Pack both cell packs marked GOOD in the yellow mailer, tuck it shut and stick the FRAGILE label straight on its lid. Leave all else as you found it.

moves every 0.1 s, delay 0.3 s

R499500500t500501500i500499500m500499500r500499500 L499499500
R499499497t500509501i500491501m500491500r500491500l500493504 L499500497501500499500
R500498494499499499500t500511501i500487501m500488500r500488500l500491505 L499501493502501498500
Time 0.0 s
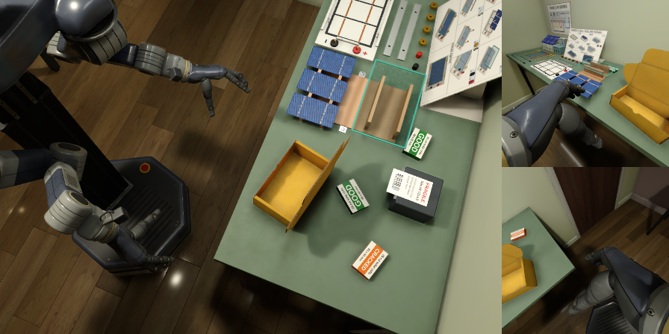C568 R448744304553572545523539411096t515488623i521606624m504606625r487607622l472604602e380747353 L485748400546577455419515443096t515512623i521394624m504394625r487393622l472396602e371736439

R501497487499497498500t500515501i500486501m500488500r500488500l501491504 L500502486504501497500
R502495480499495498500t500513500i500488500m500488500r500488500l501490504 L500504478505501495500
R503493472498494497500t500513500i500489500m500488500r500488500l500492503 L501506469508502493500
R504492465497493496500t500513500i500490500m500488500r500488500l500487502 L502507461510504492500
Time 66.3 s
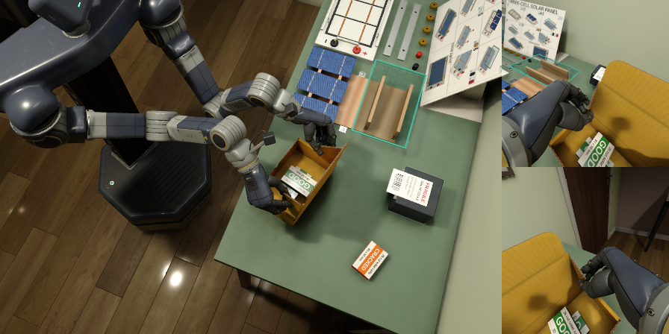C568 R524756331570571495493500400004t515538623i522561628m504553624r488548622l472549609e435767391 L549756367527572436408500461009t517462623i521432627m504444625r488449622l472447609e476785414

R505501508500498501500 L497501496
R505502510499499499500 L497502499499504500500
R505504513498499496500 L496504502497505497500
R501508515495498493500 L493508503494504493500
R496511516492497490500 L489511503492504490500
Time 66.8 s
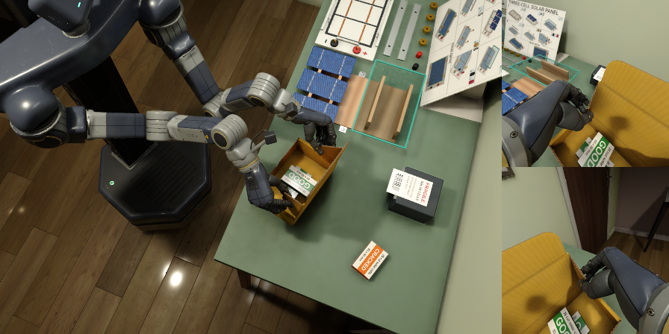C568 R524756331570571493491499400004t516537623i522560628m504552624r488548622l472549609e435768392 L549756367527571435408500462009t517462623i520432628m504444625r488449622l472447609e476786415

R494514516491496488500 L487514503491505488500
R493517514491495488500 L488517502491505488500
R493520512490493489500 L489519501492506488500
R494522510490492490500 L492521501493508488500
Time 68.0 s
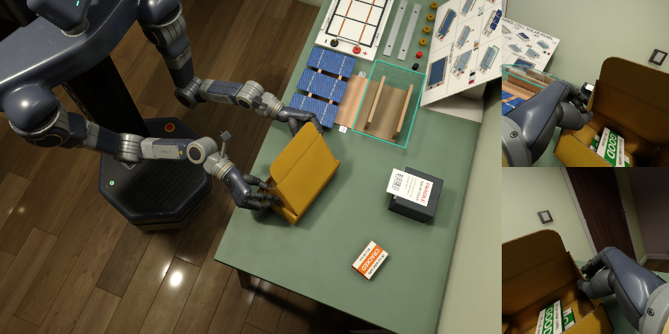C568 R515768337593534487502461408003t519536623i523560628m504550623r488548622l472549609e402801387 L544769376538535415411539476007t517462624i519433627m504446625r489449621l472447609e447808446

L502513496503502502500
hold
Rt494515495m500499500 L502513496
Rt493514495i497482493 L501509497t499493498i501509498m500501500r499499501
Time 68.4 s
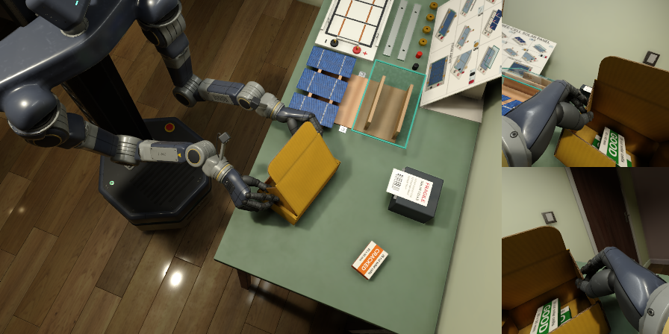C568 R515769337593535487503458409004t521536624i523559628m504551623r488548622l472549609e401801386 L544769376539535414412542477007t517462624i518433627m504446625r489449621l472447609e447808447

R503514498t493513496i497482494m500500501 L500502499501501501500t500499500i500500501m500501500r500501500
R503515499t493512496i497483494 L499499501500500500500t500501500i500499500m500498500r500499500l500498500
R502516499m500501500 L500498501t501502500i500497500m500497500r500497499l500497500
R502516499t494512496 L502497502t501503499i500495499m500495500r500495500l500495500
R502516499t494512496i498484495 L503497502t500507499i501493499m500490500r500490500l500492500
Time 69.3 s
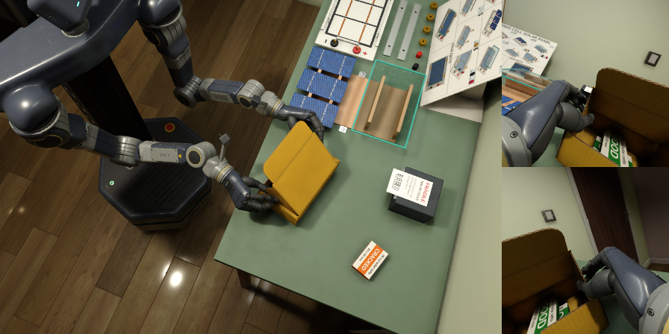C568 R515772338593535487503458409006t517534624i521558628m504552623r488548622l472549609e400802386 L545768377539535415412542477022t517469624i518427627m504438625r489441621l472439609e447808447

L500499504m500501501
R502513500 L495499507
L489498511
L484497516
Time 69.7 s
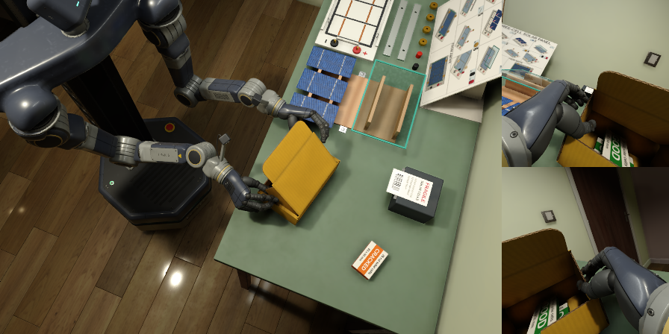C568 R515772338593534487503458409006t517534624i522559628m505552623r487548622l472549609e399802386 L545768378538535414412542477039t515480624i521426625m504426625r488427621l472425609e447808447

L483491518502502499500t500508500i500492500m500493500r500492500l501493500
L485482517506504499500t500512500i500488500m500488500r500488500l501490500
L490470515509506498500
L497460512512508497500
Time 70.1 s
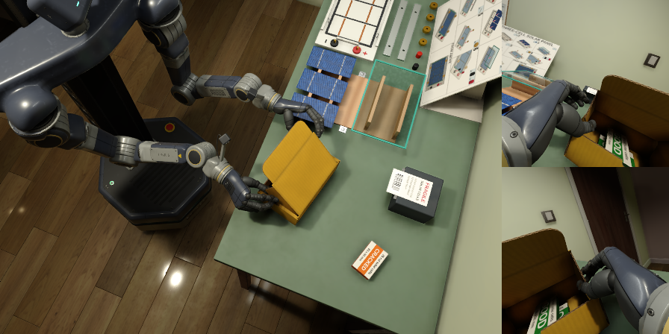C568 R515772338593534487503458409006t517534624i522559628m505552623r487548622l472549609e399802386 L540767384538535415412542478039t515480625i521427625m504426626r488426622l472424609e442809451

L501455509514509497500l500497500
L502453507515509497500
L500455500515509497500
L499460489516510497500
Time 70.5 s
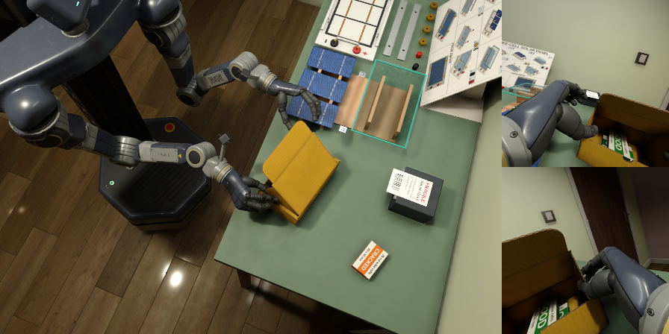C568 R515772338593534487503458409006t517534624i522559628m505552623r487548622l472549609e399802386 L536752390531547417412547493061t515491625i521415626m504415625r488415622l473414609e460805443

L497466478516510497500
L495470468515509497500
L495475461515509497500
L495480458515509496500
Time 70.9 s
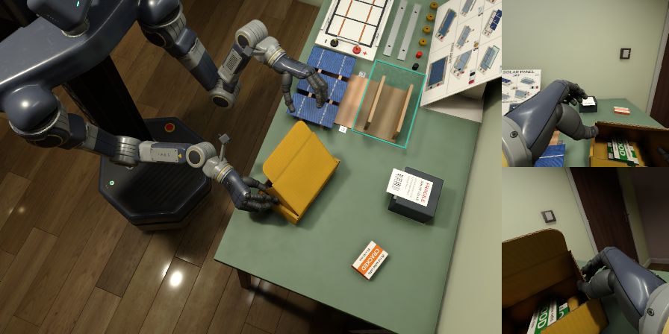C568 R515772338593534487503458409006t517534624i522559628m505552623r487548622l472549609e399802386 L536734388523564427416550518062t515492625i521415625m504415625r488415622l473412609e487788435

L496488460515509496500
L499499463514509497500
Rt496512496i498486495m500498499 L501510468513509497500
L503517473512508497500
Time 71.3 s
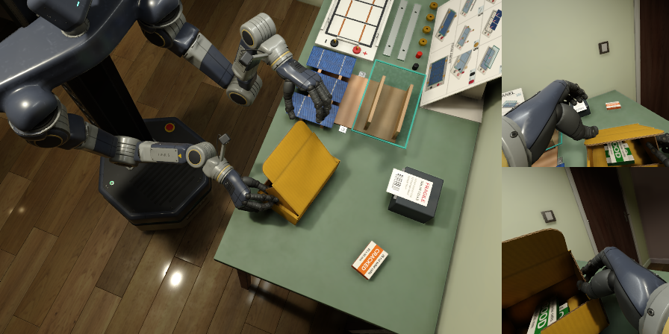C568 R515772338593534487503458409006t517534624i522559628m505552623r487548622l472549609e399802386 L534725372517579441422547542062t515492625i521415625m504415625r488415622l473412609e497771426

L503517480509506498500
L502512487506504498500
L501507494503502499500
hold
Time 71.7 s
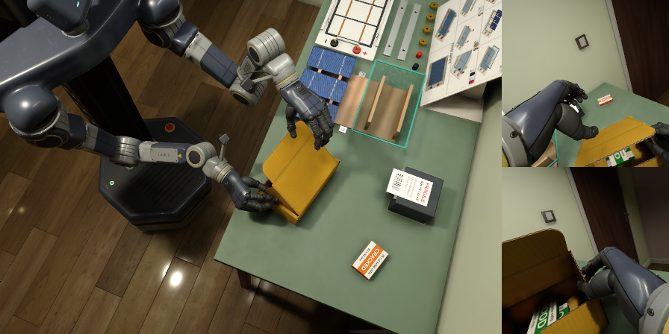C568 R515772338593534487503458409006t516534624i521558628m505552623r487548622l472549609e399802386 L534730359513589457431540560062t515492625i521415625m504415625r488415622l473412609e498767423

L500500500500500500500
hold
hold
L499500500
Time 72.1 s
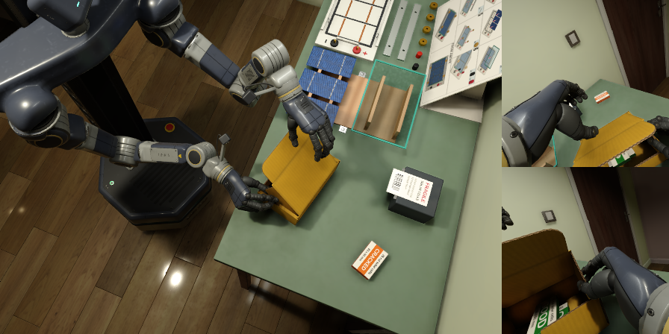C568 R515772338593534487503458409006t516534624i521558628m505552623r487548622l472549609e399802386 L535732356513591460433538564062t515492625i521415625m504415625r488415622l473412609e498767423

hold
L497503502
Rt497511497 L495506504500500499500
Ri499487496 L492510506501500499500
L489513508501500499500
L489514508e495515509
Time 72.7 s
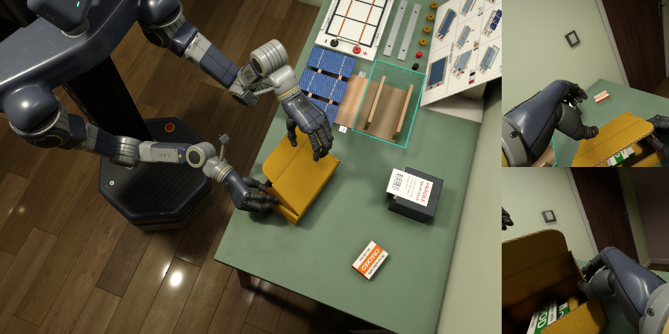C568 R515772338593534487503458409006t516534624i521558628m505552623r487548622l472549609e399802386 L534734357514591460433538564062t515492625i521415625m504415625r488415622l473412609e497768423

L490515507r500501500l500501500
L491515506t500496500i500502500m500501500
L493515505501500500500t500492500i500504500m500503500r500503500l500503500
L494516504t500490499i500507500m500504499
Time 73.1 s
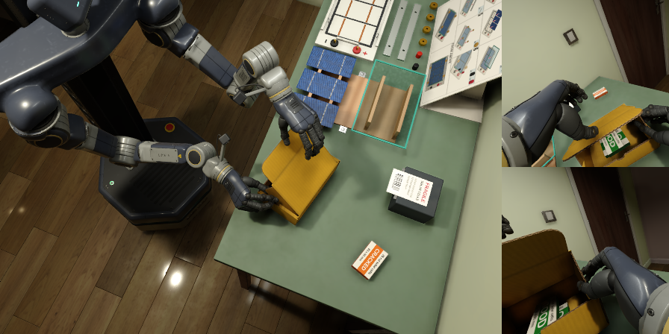C568 R515772338593535487503458409007t515533625i521558628m505553623r487548622l472549609e399802386 L529740361515591461433539564062t515491625i521415625m504415625r488415622l473413609e495775427

L496517503t500495499m500505499r500504500l500503500
Rt501513496i500488496 L498519501t499507500i500501500m500503500
L499520500t499507501i500503500m500503501r500504500l500503500
L501521499t498508502m500504501r500505500l500503500
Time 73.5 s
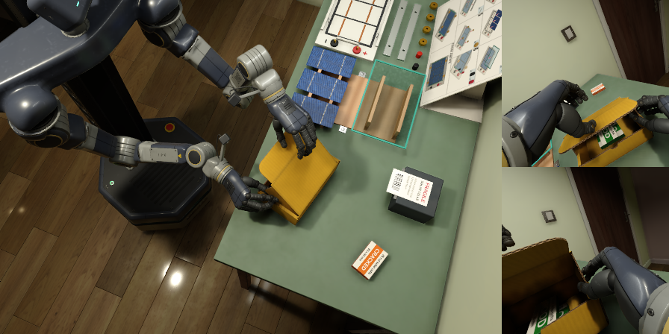C568 R515772338593534487503458409008t513532625i521558627m505553623r487548622l472549609e399802386 L526746363515591461433539564041t516476623i521421626m504419625r488418622l473416610e491780429

L503521498500500500500t499504501i500502500m499500500r500506500l500506500
L506521496499500499500t499497500i500504499m500501499r500505500l500506500
Rt503514497i500489497 L507519496498499498500t499496500i500504499m500501499r500504500l500505500
L506516496495498495500t499494499i500505499m500503499
